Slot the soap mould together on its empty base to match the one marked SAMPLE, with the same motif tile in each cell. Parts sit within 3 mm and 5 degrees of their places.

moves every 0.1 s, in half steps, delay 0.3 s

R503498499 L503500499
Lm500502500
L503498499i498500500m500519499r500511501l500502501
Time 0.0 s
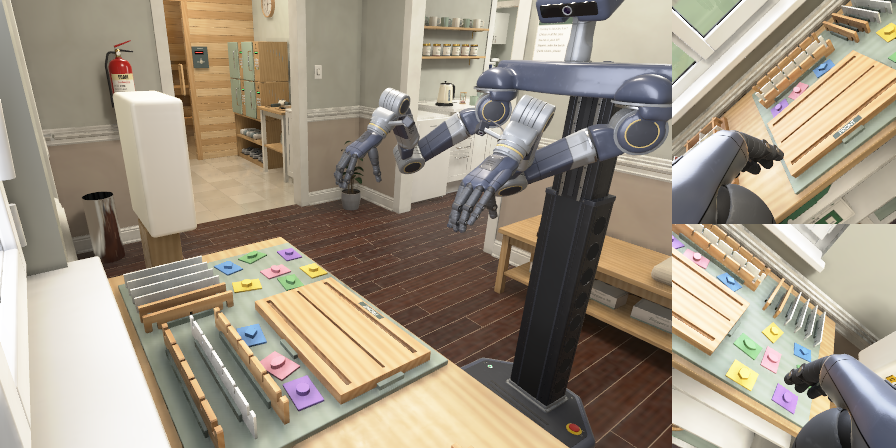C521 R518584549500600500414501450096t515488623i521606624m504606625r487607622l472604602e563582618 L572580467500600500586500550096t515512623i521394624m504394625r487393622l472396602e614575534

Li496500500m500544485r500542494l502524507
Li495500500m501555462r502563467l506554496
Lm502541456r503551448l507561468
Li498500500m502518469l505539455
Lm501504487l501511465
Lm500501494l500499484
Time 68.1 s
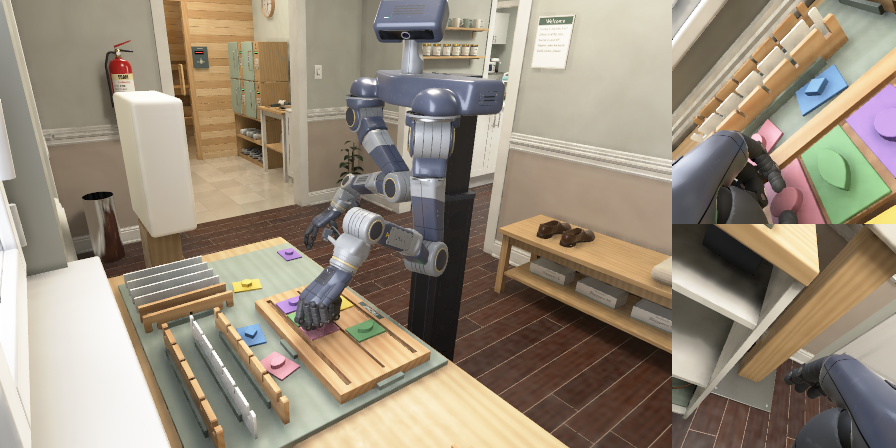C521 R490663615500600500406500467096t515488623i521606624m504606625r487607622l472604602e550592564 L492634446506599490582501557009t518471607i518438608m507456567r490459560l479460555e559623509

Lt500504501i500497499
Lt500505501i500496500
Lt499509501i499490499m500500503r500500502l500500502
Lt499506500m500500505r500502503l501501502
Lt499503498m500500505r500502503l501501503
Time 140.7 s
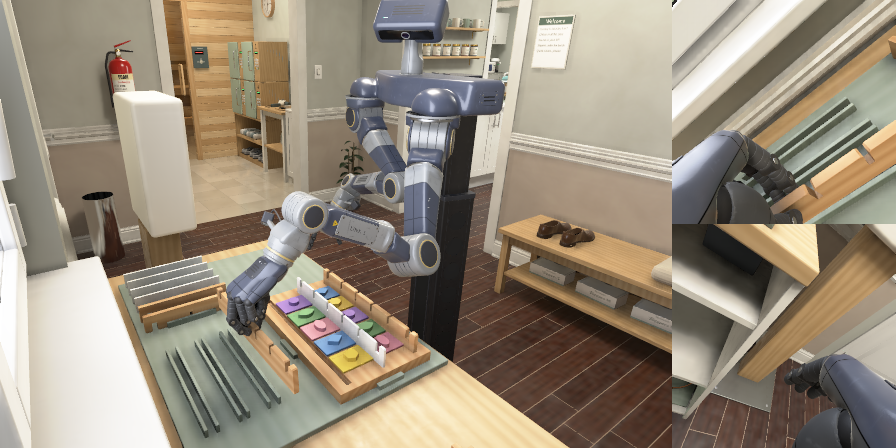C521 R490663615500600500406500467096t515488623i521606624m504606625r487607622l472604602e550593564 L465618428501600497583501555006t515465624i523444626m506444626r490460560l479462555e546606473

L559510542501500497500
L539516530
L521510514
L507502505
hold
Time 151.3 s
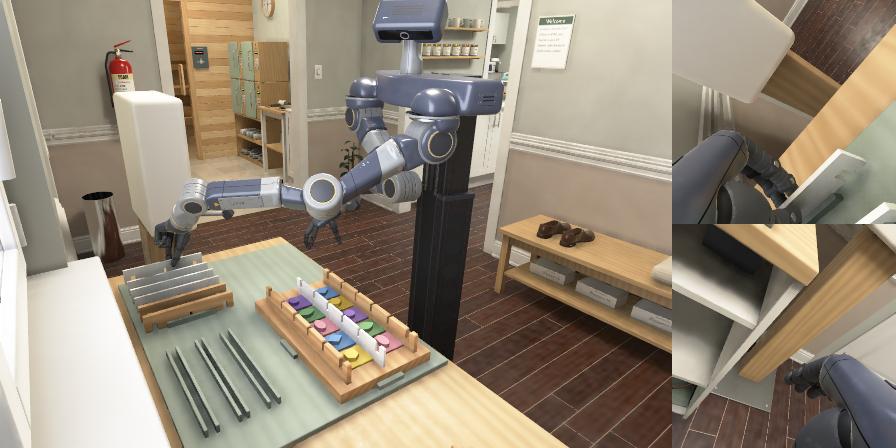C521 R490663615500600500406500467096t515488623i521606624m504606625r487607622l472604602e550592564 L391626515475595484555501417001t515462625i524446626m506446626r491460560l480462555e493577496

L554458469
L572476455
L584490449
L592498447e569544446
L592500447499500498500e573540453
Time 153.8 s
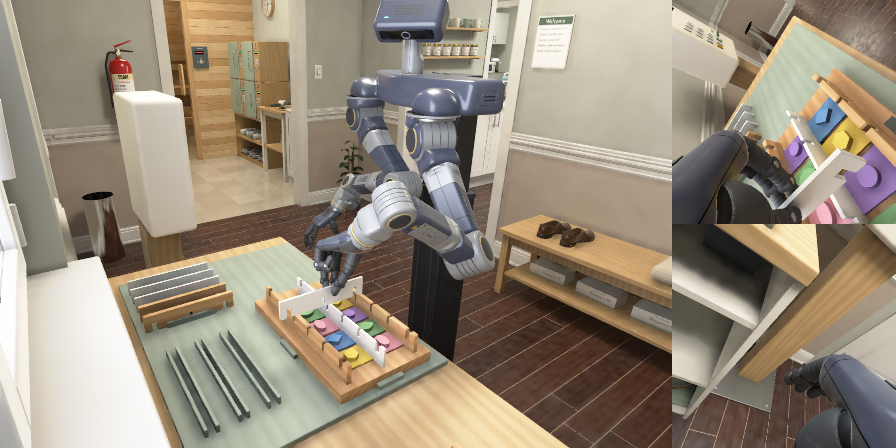C521 R490663615500600500406500467096t515488623i521606624m504606625r487607622l472604602e550592564 L503611446473595483555501417001t515462625i524446626m506446626r491460560l480462555e576603471

L535516480
L517512494
hold
hold
hold
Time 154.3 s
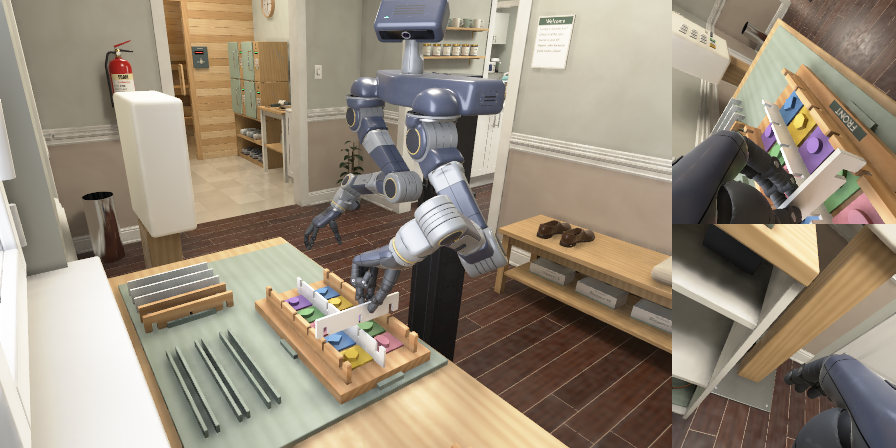C521 R490663615500600500406500467096t515488623i521606624m504606625r487607622l472604602e550593564 L517614437473595482555500417001t515462625i524446626m506446626r491460560l480462555e581602473

hold
L501498502
hold
L499496503
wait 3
L501504502506502499500
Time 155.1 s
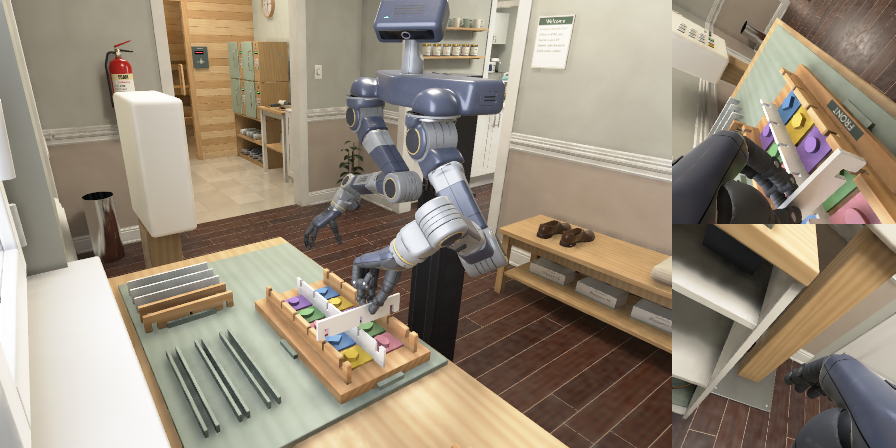C521 R490663615500600500406500467096t515488623i521606624m504606625r487607622l472604602e550592564 L517614437474595482555500417001t515462625i524446626m506446626r491460560l480462555e581602473

L501510502511504499500
L501512502
L500512504
L502514504
L502516504
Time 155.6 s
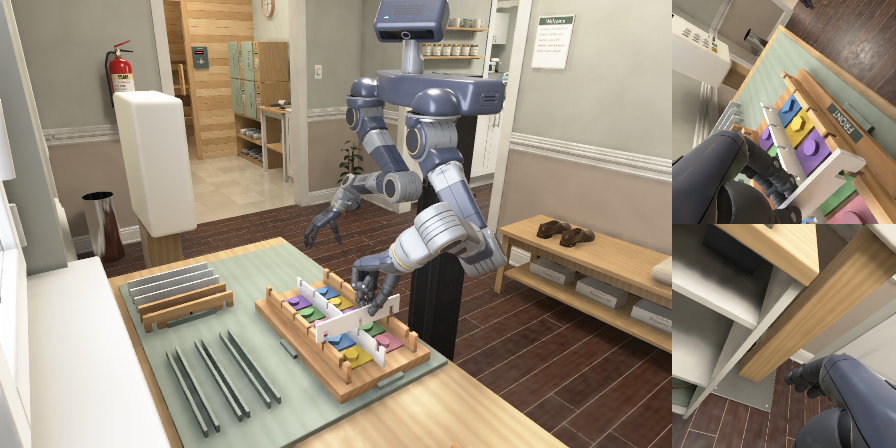C521 R490663615500600500406500467096t515488623i521606624m504606625r487607622l472604602e550592564 L517616437474596487554504416001t515462625i524446626m506446626r491460560l480462555e581602473

L501516502
L501514502
L501512502
L502510504
L502510504
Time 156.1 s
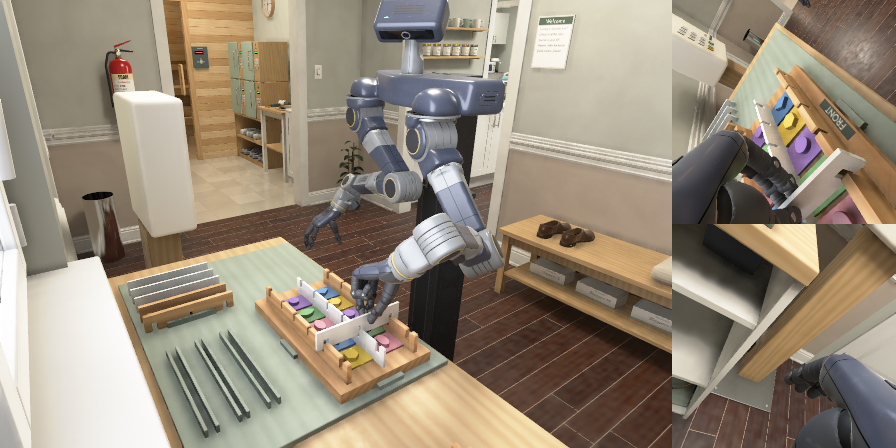C521 R490663615500600500406500467096t515488623i521606624m504606625r487607622l472604602e550593564 L517621437474596487554504416001t515462625i524446626m506446626r491460560l480462555e580604475

L501512502
L501512502
L501512502
L502510504
L502508504
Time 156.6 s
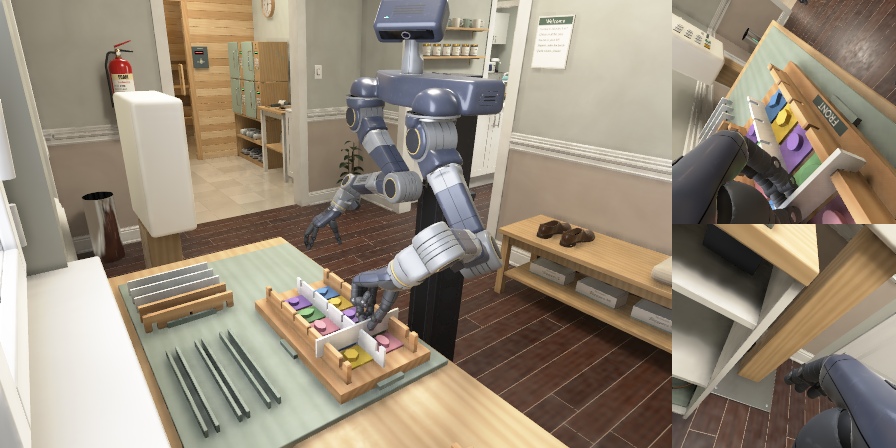C521 R490663615500600500406500467096t515488623i521606624m504606625r487607622l472604602e550592564 L517624437474596487554503416001t515462625i524446626m506446626r491460560l480462555e580605476

L501504502
hold
hold
Lt501496499i500502499m500502499l499500500
Lt500499500i500501500m500501500l500500501
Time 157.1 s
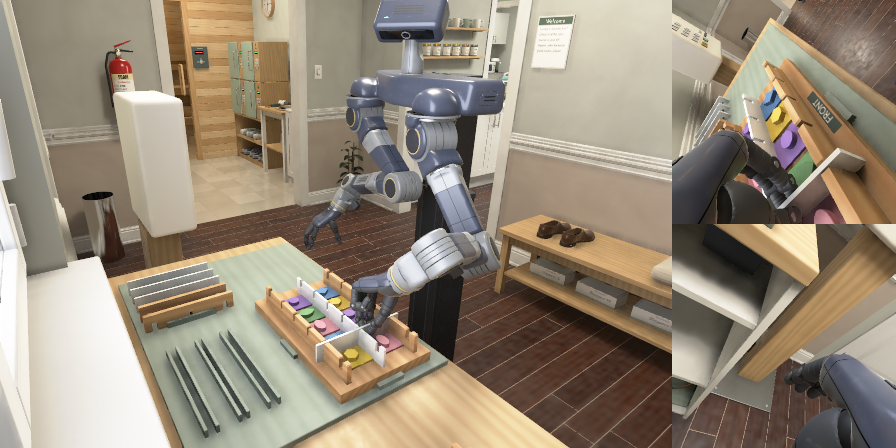C521 R490663615500600500406500467096t515488623i521606624m504606625r487607622l472604602e550592564 L517627437474596487554503416001t515462625i524446626m506446626r491460560l480462555e580606477

Lt500502500i500498500m500498500l501500500
Lt500503500i500497500m500497500l501500500
Lt500504500i500496500m500496500
Lt500507500i499492500m500493500r500500502l500500501
Lt500505499i499493499m500493499r500500503l500499503
L502498504r500500504l500500503
Lm500498500r499499503l500499503
Lr500500502
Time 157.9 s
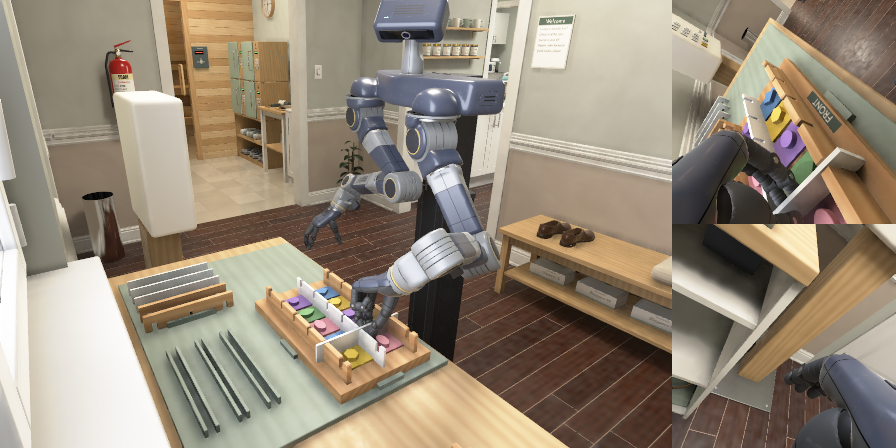C521 R490663615500600500406500467096t515488623i521606624m504606625r487607622l472604602e550592564 L517627437474596487554503416014t515468625i524439626m506440626r491460561l479462555e580606477

Lr500500502
Li500501500l500500501
L501494502l500500501
L501490502
L500480504e506490490
L498462505
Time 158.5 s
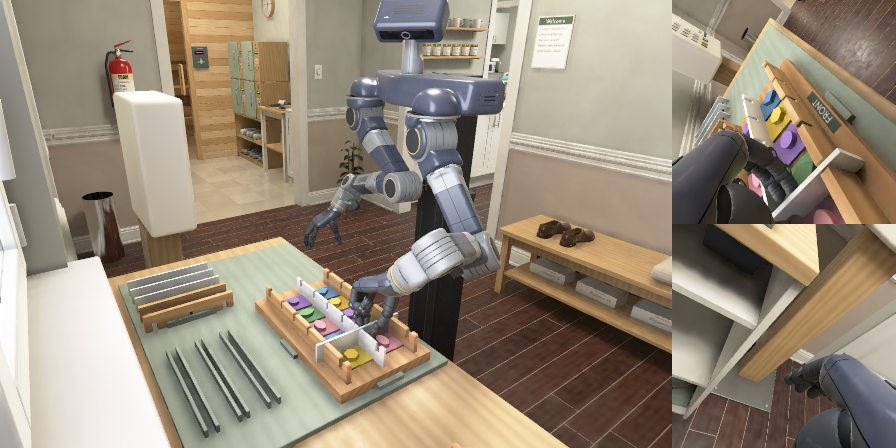C521 R490663615500600500406500467096t515488623i521606624m504606625r487607622l472604602e550592564 L517627437474596487554503416019t515470624i523437625m506436626r490460565l479461559e580606477

L487454511
L466456521
L444468535
L422484545
L412494553
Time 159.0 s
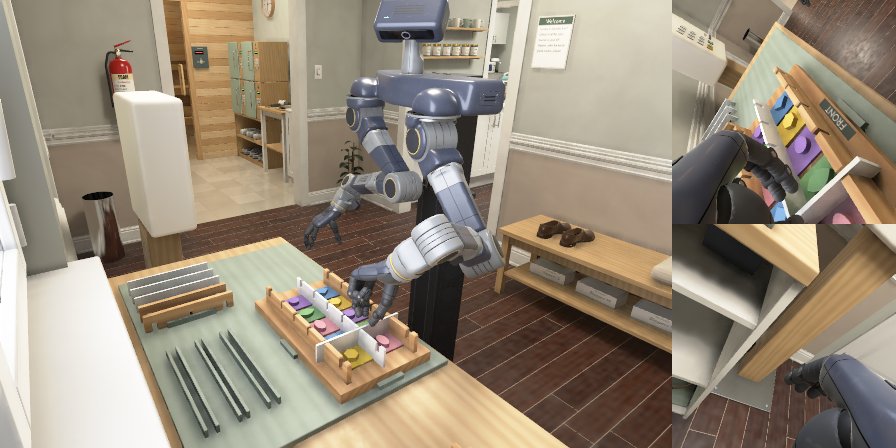C521 R490663615500600500406500467096t515488623i521606624m504606625r487607622l472604602e550593564 L514618439474596487554503416018t515470624i523437625m506436626r490460566l479461560e579603473

L409498554
L409498554498498501500e461498488
L411498555
L413498554
L410498554
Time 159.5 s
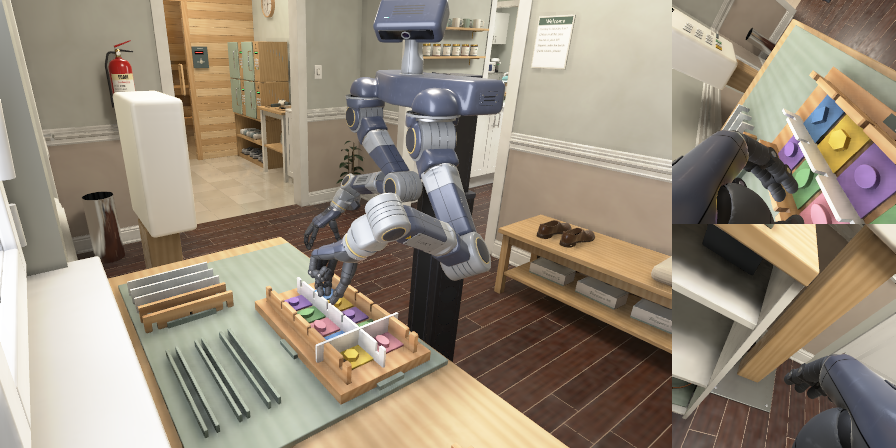C521 R490663615500600500406500467096t515488623i521606624m504606625r487607622l472604602e550592564 L491615452474596487554503416018t515470624i523437625m506436626r490460566l479461560e568604470

L409498554498500501500
L409498554
L410498554
L410498554e435478490
L410498554498498501500e431474492
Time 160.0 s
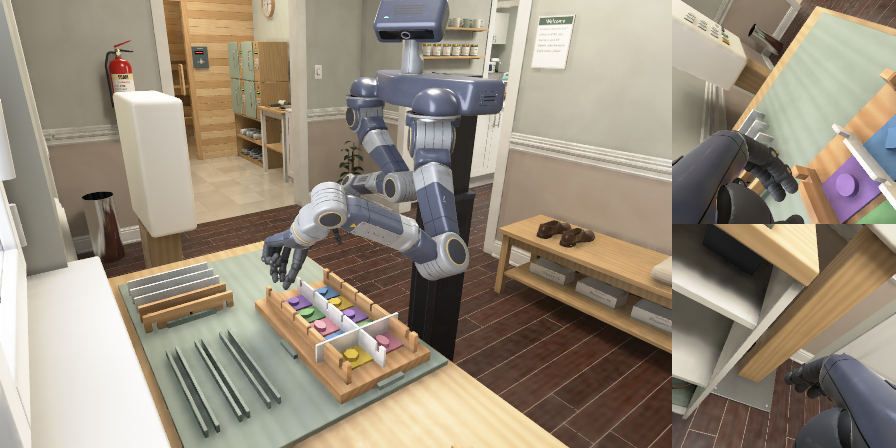C521 R490663615500600500406500467096t515488623i521606624m504606625r487607622l472604602e550592564 L466615467475596486554502416018t515470624i523437625m506436626r490460566l479461560e552601467

L410498552e428474500
L410498552e425472506
L410498554
L410498554498500501500
L410498552
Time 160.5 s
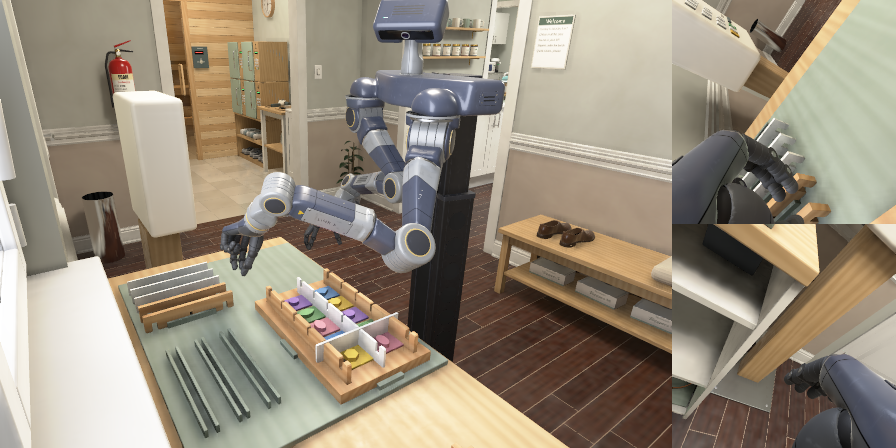C521 R490663615500600500406500467096t515488623i521606624m504606625r487607622l472604602e550592564 L440615481476596485555501416018t515470624i523437625m506436626r490460566l479461560e532594466

L410498552
L410500552
L413506550
L420516546496498502500
L439526535
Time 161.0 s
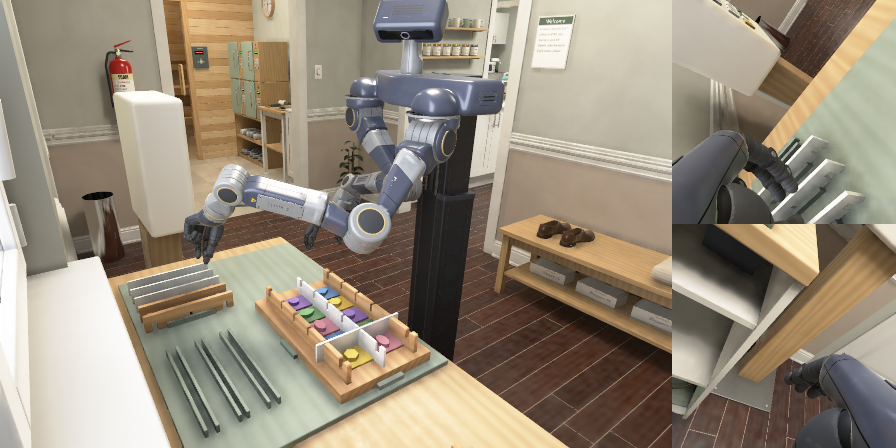C521 R490663615500600500406500467096t515488623i521606624m504606625r487607622l472604602e550592564 L415615496476596485555501416018t515470624i523437625m506436626r490460566l479461560e510584475

L465534520
L487530506
hold
L502502499
hold
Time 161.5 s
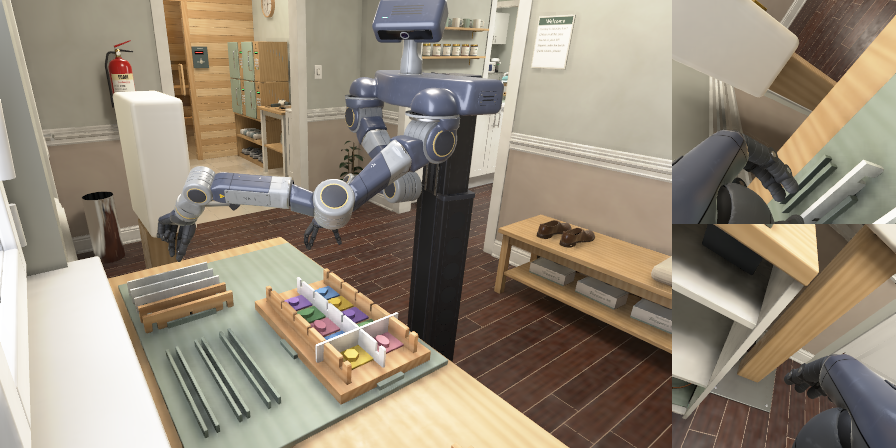C521 R490663616500600500406500467096t515488623i521606624m504606625r487607622l472604602e550592564 L398622506476596483556499417018t515470624i523437625m506436626r490460566l479461560e498579486

hold
L502526499501500502500t500496500i500504500m500506499
L501548497
L502540499t500496500i500505500m500505500
L503520501t500496500i500505500m500504500
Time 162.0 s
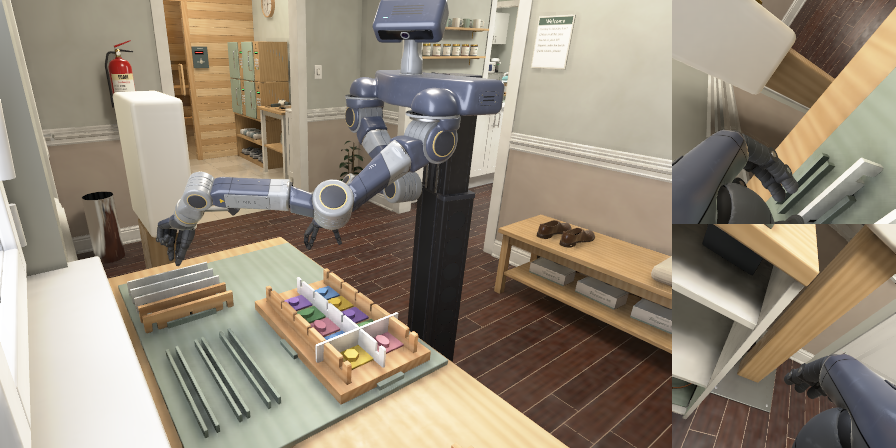C521 R490663616500600500406500467096t515488623i521606624m504606625r487607622l472604602e550592564 L397624505475595483556500417018t515470624i523437625m506437626r490460566l479461560e499580487

L503508501t500496500i500505500m500504500
L501502502t500496500i500505500m500505500
L501500502t500496500i500505500m500505500
Lt500499500i500501500m500500499
Lt501494498i499502499m500501499r500500499l500500498
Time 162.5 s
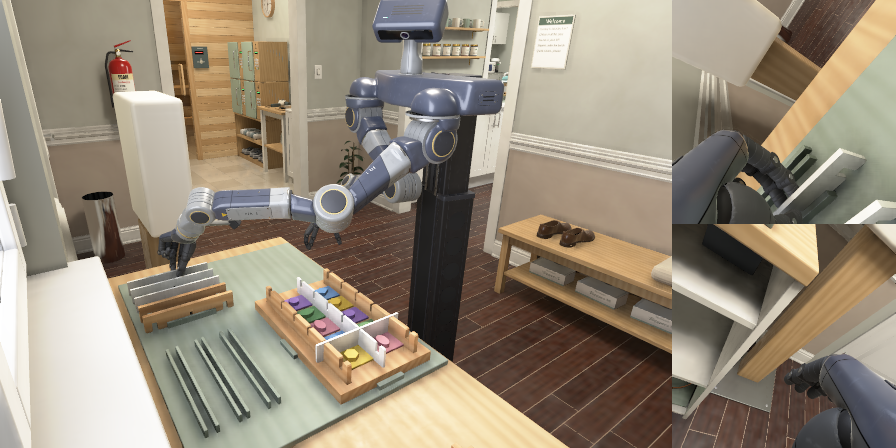C521 R490663616500600500406500467096t515488623i521606624m504606625r487607622l472604602e550592564 L398632505475595484556501417004t515464624i523445626m506445625r490460566l479461560e499582488

L503500501t501492497i499502498m499501498r500500497
Lt501491498i499504499m499504499l501500497
Lt501493498i500505498r500500497
Lr500500497l501499497
Li499505498
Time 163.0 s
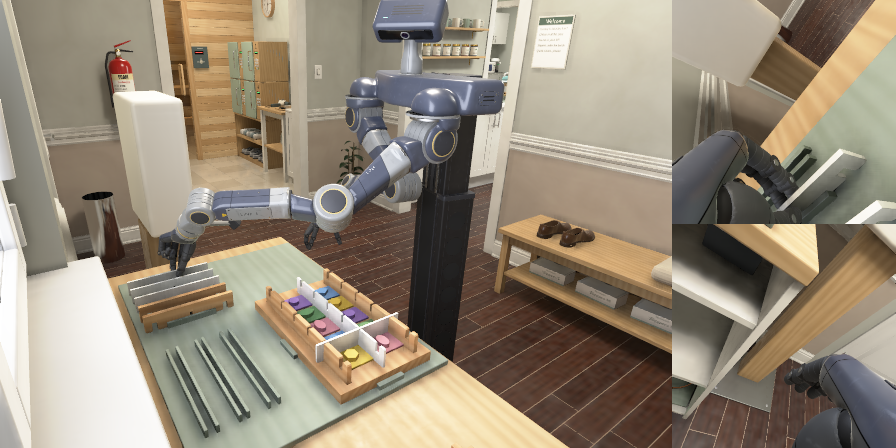C521 R490663615500600500406500467096t515488623i521606624m504606625r487607622l472604602e550592564 L397632505475595484556501417002t515462624i523446625m506446625r491460564l479461558e499582488

Li499504499r500500497l500500498
Lr499499498l500500498
hold
L503500501
Lr500499499l500499499
hold
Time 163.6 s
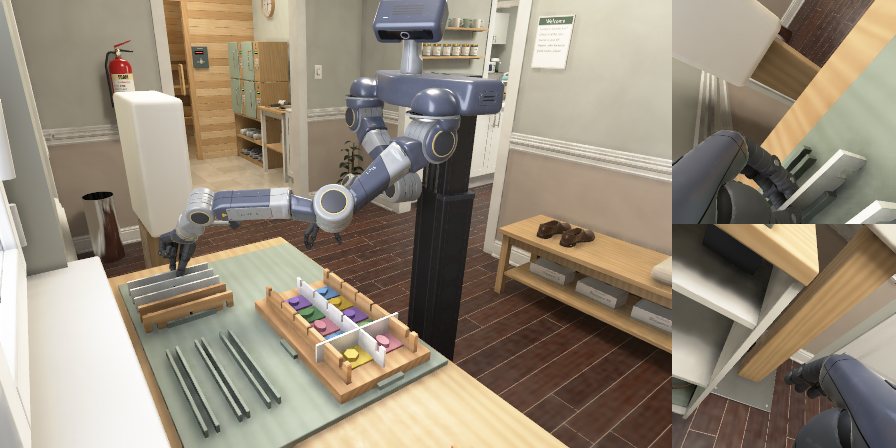C521 R490663616500600500406500467096t515488623i521606624m504606625r487607622l472604602e550592564 L397632505475595484556501417001t515463624i524447626m506446625r490459559l479460553e499582488

hold
Lr500499499l501501500
hold
hold
Ll501500501
hold
Li499503499
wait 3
L503486501e500490491
L503468501
L503440501
L506420499
L517422494
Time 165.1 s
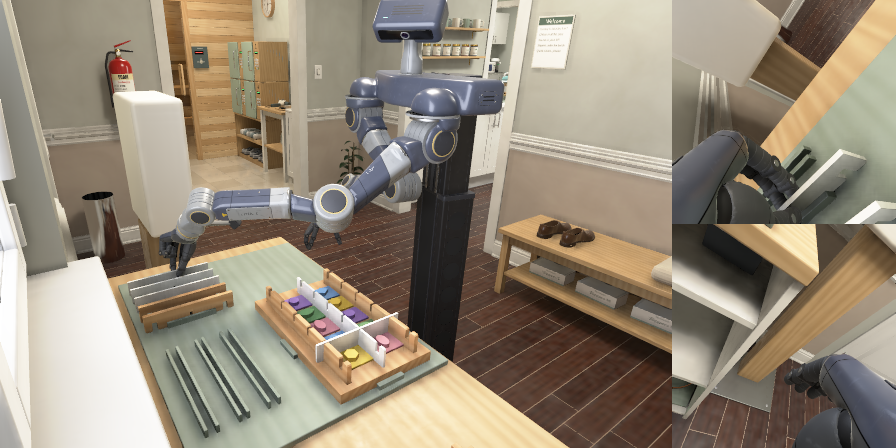C521 R490663616500600500406500467096t515488623i521606624m504606625r487607622l472604602e550592564 L398630505475595484556500417001t515463624i524446626m506446626r490458558l479460553e499581487

L535438485
L558460473
L578478463
L590490457e571534449
L596498455
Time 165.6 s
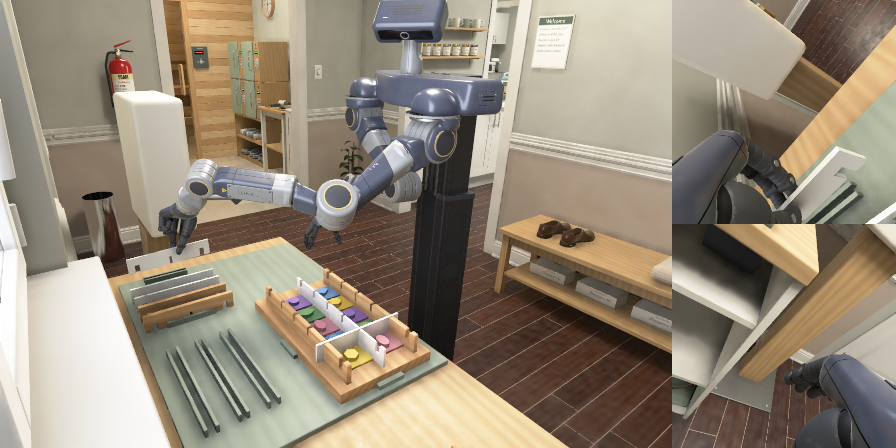C521 R490663616500600500406500467096t515488623i521606624m504606625r487607622l472604602e550592564 L403612502474595484556501417001t515462624i524446626m506446626r490458558l479460553e504580478

L596500455
L596500455500502500500
L596500455
L597500456
L596500455e580526489
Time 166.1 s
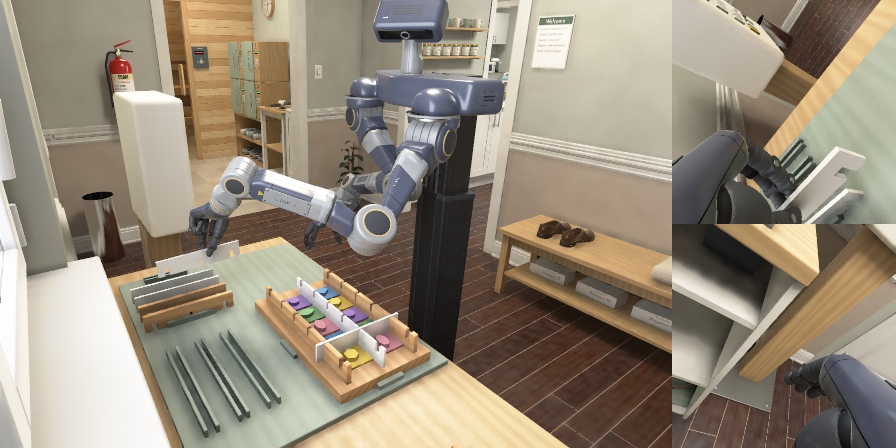C521 R490663615500600500406500467096t515488623i521606624m504606625r487607622l472604602e550592564 L428610490474595484556501417001t515462624i524446626m506446626r490458558l479460553e526591467

L596500455e578522495
L596500455e575524503
L596500455e572524509
L596500455499500498500e569520513
L596500455e567518514
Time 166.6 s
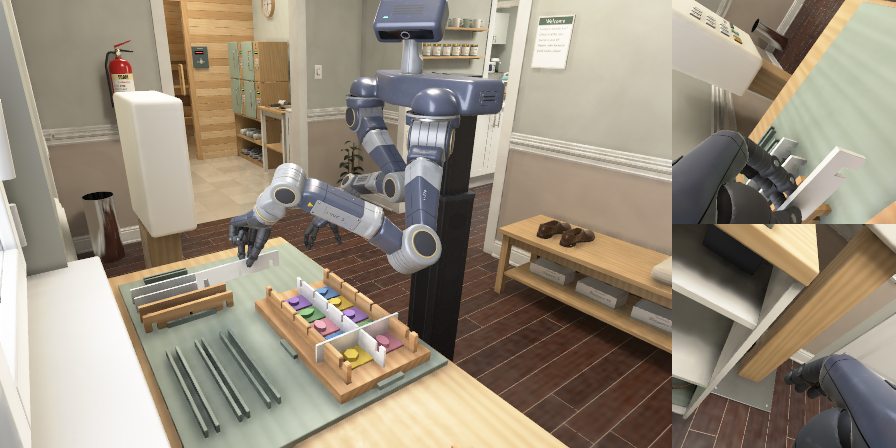C521 R490663615500600500406500467096t515488623i521606624m504606625r487607622l472604602e550592564 L455611476473595484555501417001t515462624i524446626m506446626r490458558l479460553e548599466

L596500455e563516518
L596500455500502500500e559512520
L596500455
L596500455
L592502456
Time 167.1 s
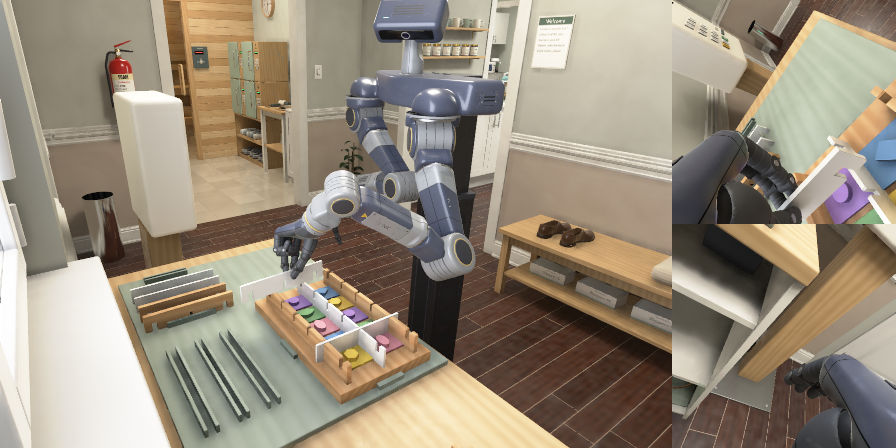C521 R490663615500600500406500467096t515488623i521606624m504606625r487607622l472604602e550592564 L481611463473595483555501417001t515462624i524446626m506446626r490458558l479460553e567604471

L584506458
L562512471500500500500
L538516483
L519510493
hold
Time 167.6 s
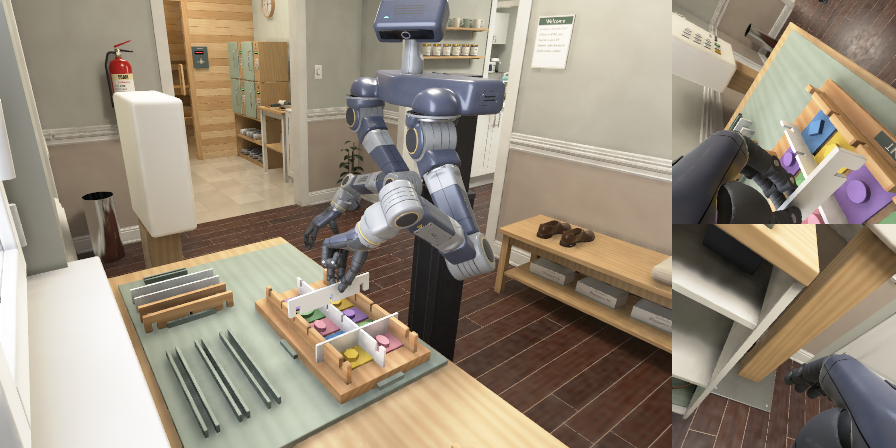C521 R490663615500600500406500467096t515488623i521606624m504606625r487607622l472604602e550592564 L506612451473595483555501417001t515462624i524446626m506446626r490458558l479460553e578606476

L501500502499500498500
hold
hold
L497504504502502504500
L497508504504504504500
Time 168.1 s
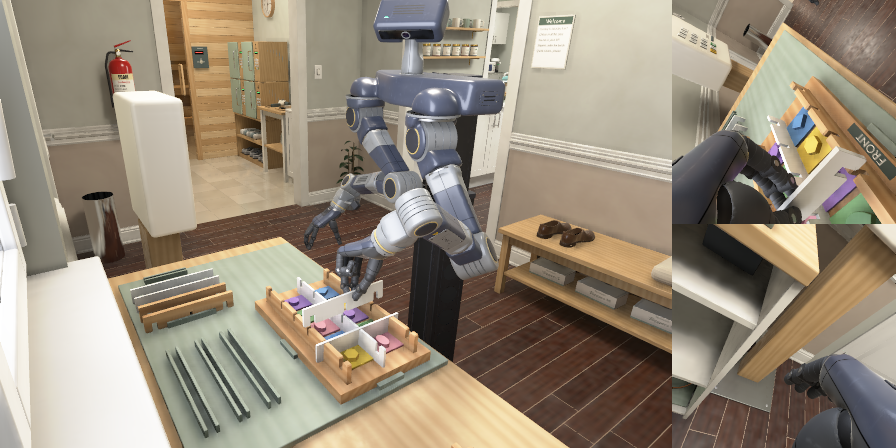C521 R490663615500600500406500467096t515488623i521606624m504606625r487607622l472604602e550592564 L509614449473595483555500416001t515462624i524446626m506446626r490458558l479460553e579606477

L499510503
L499512503501502502500
L501516502
L501516502e506504508
L502516504
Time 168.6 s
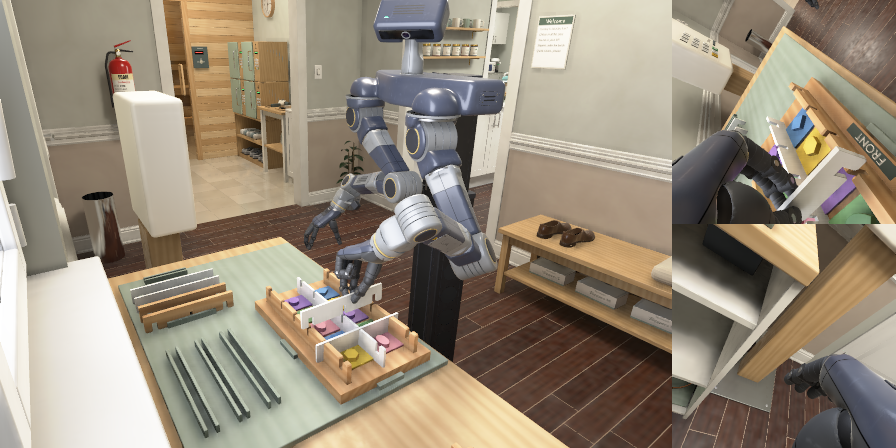C521 R490663615500600500406500467096t515488623i521606624m504606625r487607622l472604602e550592564 L508616449471595486553503415001t515462624i524446626m506446626r490458558l479460553e578608478

L502514504
L501512502
L501510502
L501510502
L502512504
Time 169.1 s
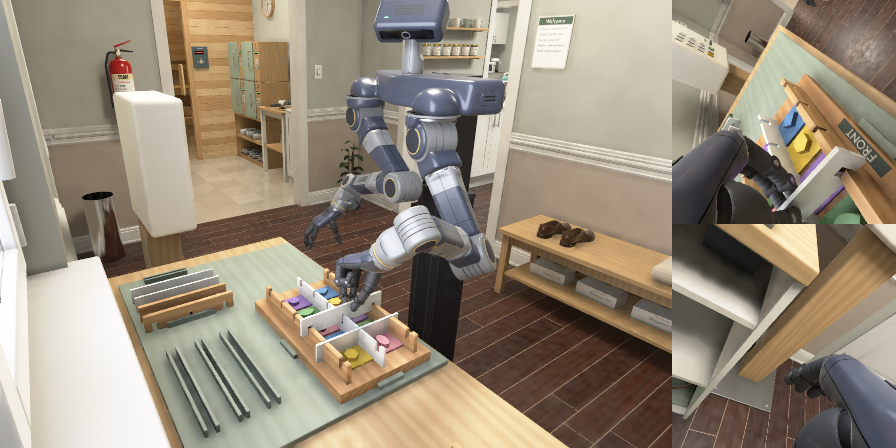C521 R490663615500600500406500467096t515488623i521606624m504606625r487607622l472604602e550592564 L508621449471595486553504415001t515462624i524446626m506446626r490458558l479460553e579609481

L502512504
L501512502
L501510502
L501508502
hold
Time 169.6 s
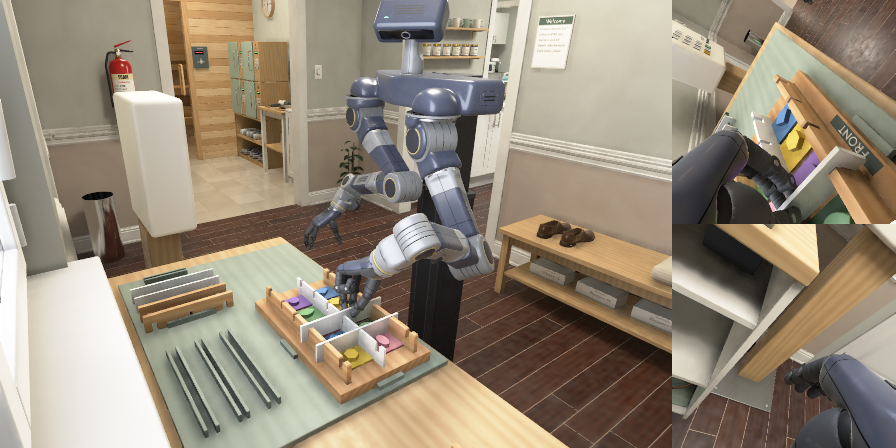C521 R490663615500600500406500467096t515488623i521606624m504606625r487607622l472604602e550592564 L508625449471595486553504415001t515462624i524446626m506446626r490458558l479460553e578610483

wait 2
Lt501497499i500502499m500502499
L502500504t499500500i500501500m500501500
Lt500502500i500498500m500498500
Lt500503500i500497500m500497500
Lt501504500i500496500m500496500
L501498502t500506500i500491500m500492500r500500502l500500502
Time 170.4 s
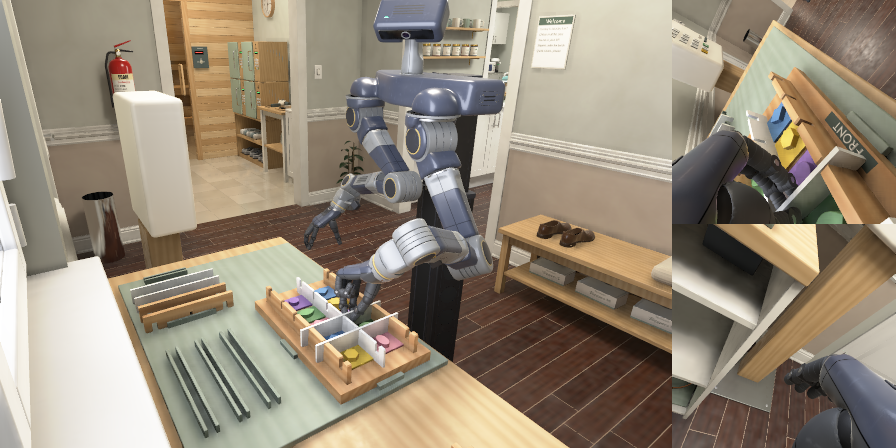C521 R490663615500600500406500467096t515488623i521606624m504606625r487607622l472604602e550592564 L508627449471595486553504415003t515464624i524446626m506446626r490458558l479460553e578611483

Lt500504500i500493500r500500503l500500503
Lr500500504l500500503
Lr500502506l500500503
Lr500502504l500500503
Lr500502503
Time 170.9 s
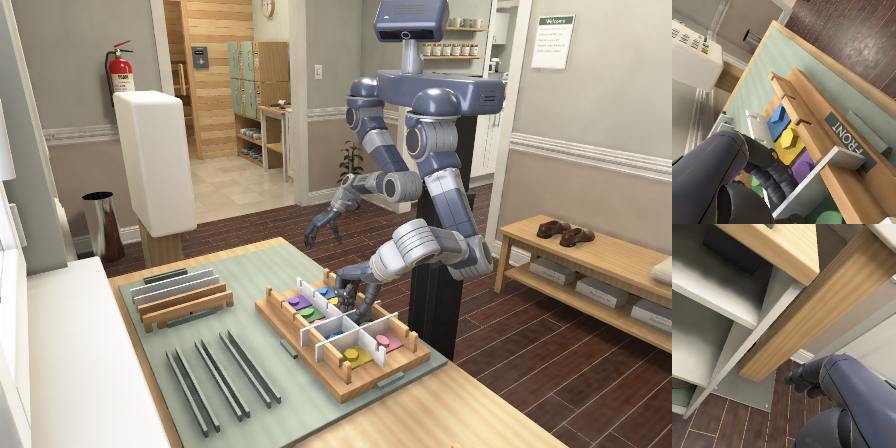C521 R490663615500600500406500467096t515488623i521606624m504606625r487607622l472604602e550592564 L508627449471595486553504415018t515470624i524437626m506437626r490458561l479460556e578611483

hold
L501494502r500500501l500500501
L501490502
L499480503
L498462505
L485454510
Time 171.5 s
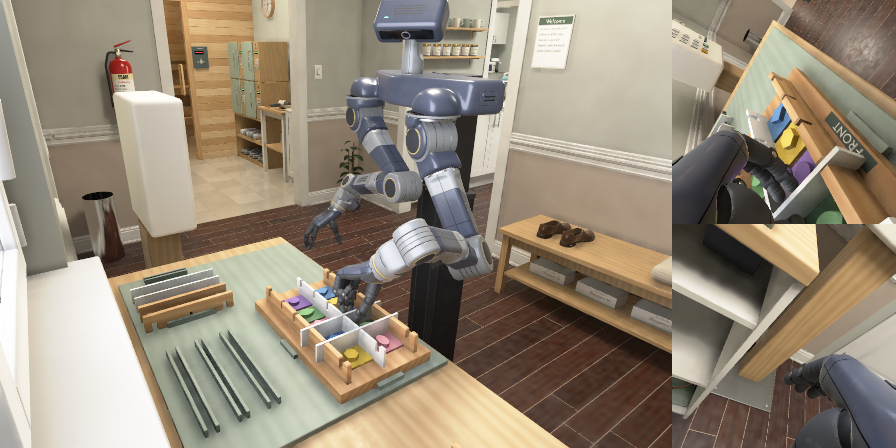C521 R490663615500600500406500467096t515488623i521606624m504606625r487607622l472604602e550592564 L508626449471595486553504415018t515470624i524436626m506437626r490460566l479460559e578610483

L462456519
L441468529
L419484540499498498500e470490475
L406494545
L404498545
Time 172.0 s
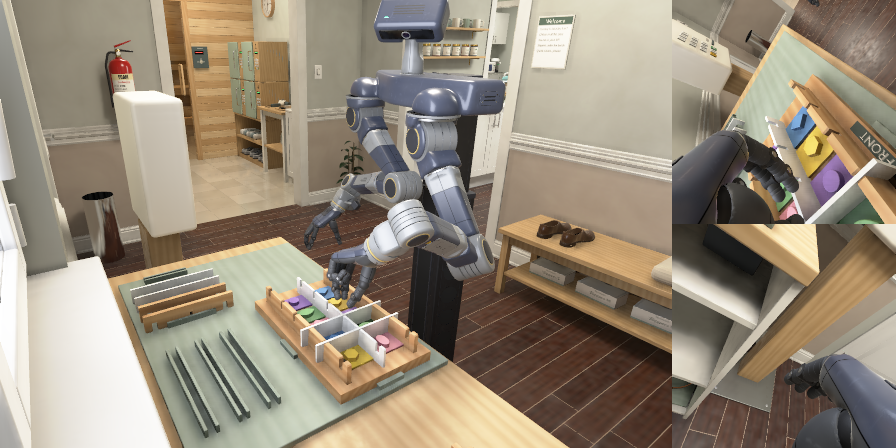C521 R490663615500600500406500467096t515488623i521606624m504606625r487607622l472604602e550592564 L502616452471595486553504415018t515470624i524436626m506437626r490460566l479460559e574607477

L404498545
L406498545
L404500545500498500500
L404500545
L404498545498500501500e433474482
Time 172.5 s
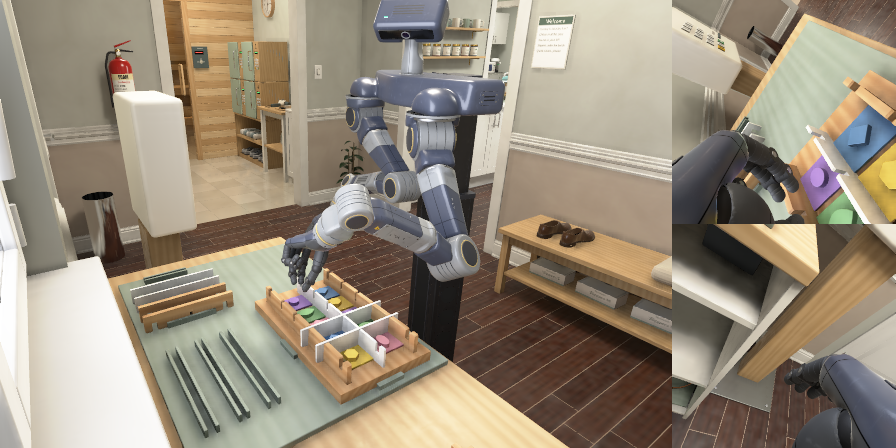C521 R490663615500600500406500467096t515488623i521606624m504606625r487607622l472604602e550592564 L476615464472595485554503416018t515470624i524436626m506437626r490460566l479460559e560604470

L404498545498500501500e429470484
L404498545498498501500
L403500544
L405500543
L406498545500500500500
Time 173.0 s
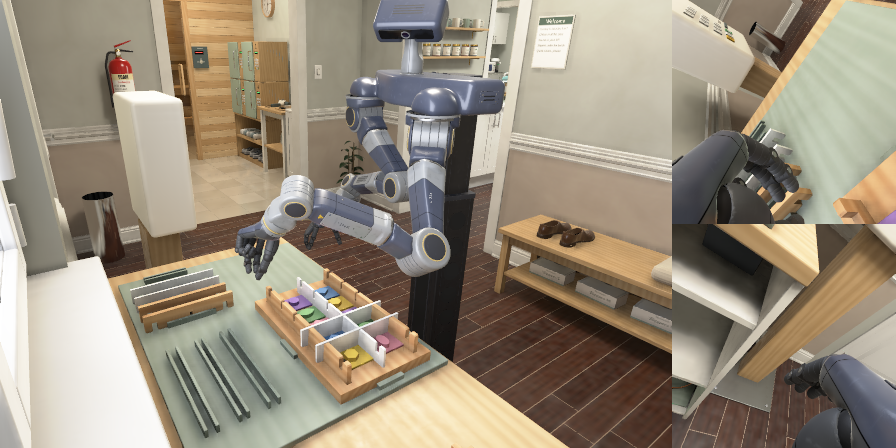C521 R490663615500600500406500467096t515488623i521606624m504606625r487607622l472604602e550592564 L449615476474595485554502416018t515470624i524436626m506437626r490460566l479460559e540597466

L403498544
L403500544498498501500
L408508544
L415518540498498501500
L436528529
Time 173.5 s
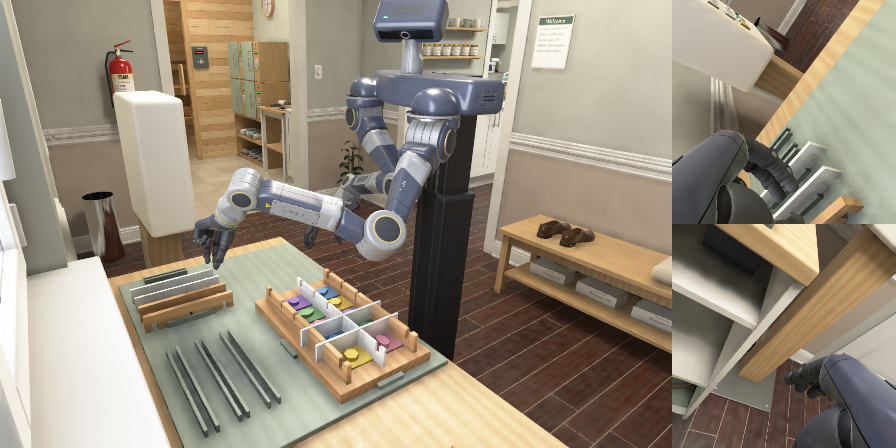C521 R490663615500600500406500467096t515488623i521606624m504606625r487607622l472604602e550592564 L422615488475596485555501416018t515470624i524436626m506437626r490460566l479460559e517587471

L463536516
L485532505
hold
L502502499
L503500501500500500500
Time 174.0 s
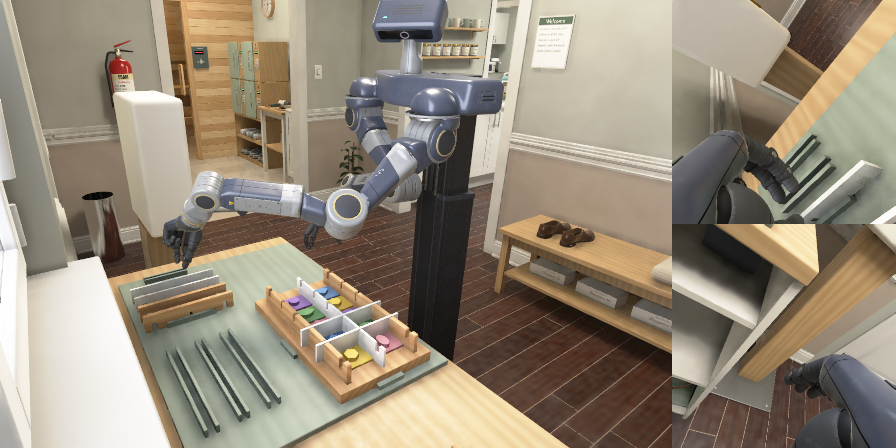C521 R490663616500600500406500467096t515488623i521606624m504606625r487607622l472604602e550592564 L404622496476596484555500417018t515470624i524436626m506437626r490460566l479460559e505582480

L501500502
hold
hold
hold
L503524501t500496500i500506500m500505500e500502500
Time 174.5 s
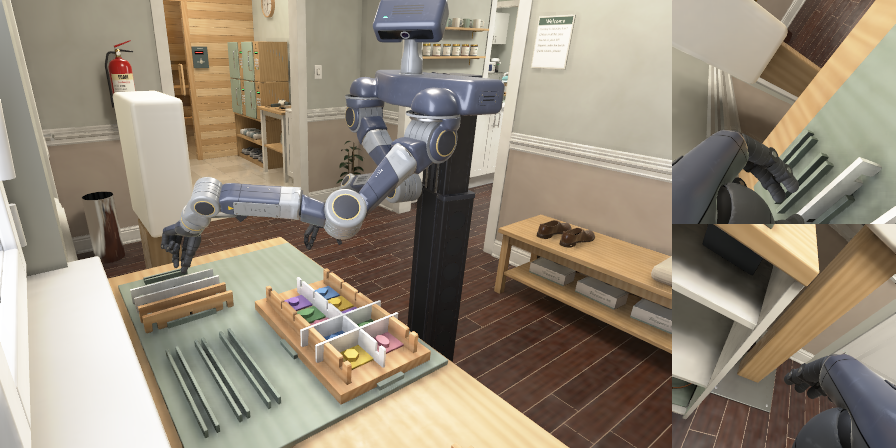C521 R490663615500600500406500467096t515488623i521606624m504606625r487607622l472604602e550592564 L404623496475596484556500417018t515470624i524436626m506437626r490460566l479460559e505583480

L502546499t500495500
L502540499t500495500i500507500m500506500
L502520504t500495500i500507499m500506499
L501508502t500496500i500507500m500506500
L501502502t500496500m500505500
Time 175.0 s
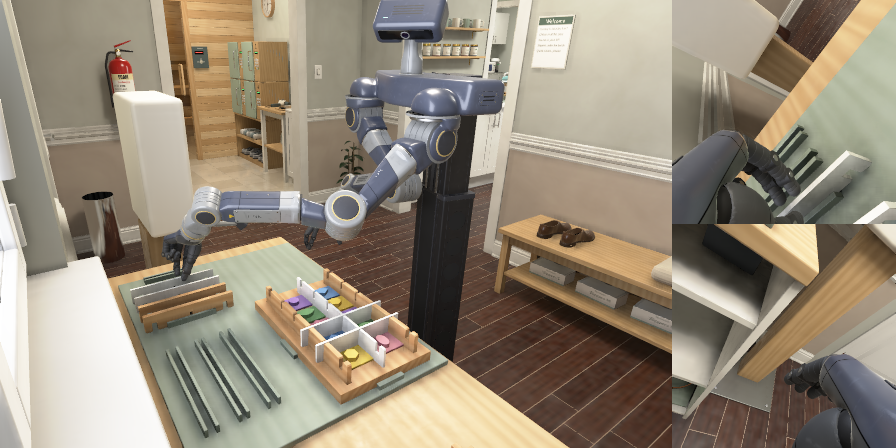C521 R490663615500600500406500467096t515488623i521606624m504606625r487607622l472604602e550592564 L404631496475596484556500417009t515466624i524442626m506442626r490460566l479460559e505584481

Lt500498499i499502499m501500500
L503500501t501494498i498504498m500501499r500500499l500500499
Lt501491497i498504498m500502498r500500497l500500497
Li499502498l501500497
Li500502498r500500497
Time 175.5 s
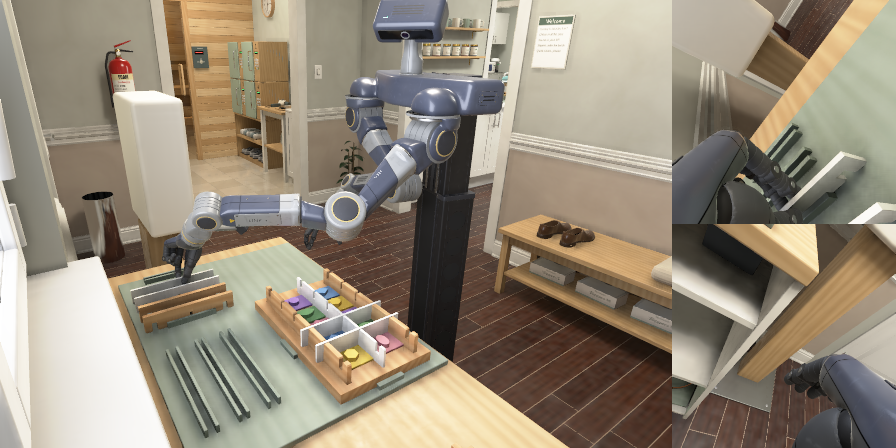C521 R490663616500600500406500467096t515488623i521606624m504606625r487607622l472604602e550592564 L404632496475596484555500417002t515464625i524448626m506446625r490460566l478460559e505585481

Lt501492497i500502498m500501499r500500497l501499498
hold
Li499502498r500500497l500500498
Lt501492498l501501499
Li500501500
hold
Ll501501500
Lt501494498
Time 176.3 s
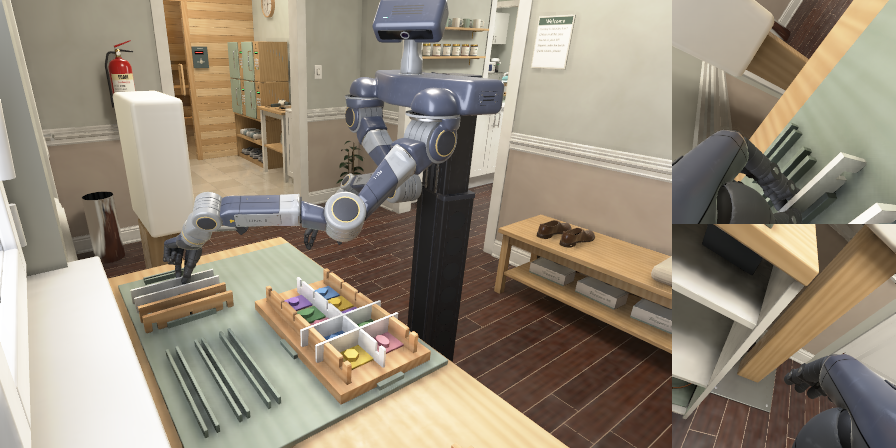C521 R490663616500600500406500467096t515488623i521606624m504606625r487607622l472604602e550592564 L404632496475596484556500417001t515464624i523448626m506447624r491460559l479460554e505585481

Li499504498
hold
hold
hold
hold
L501484502
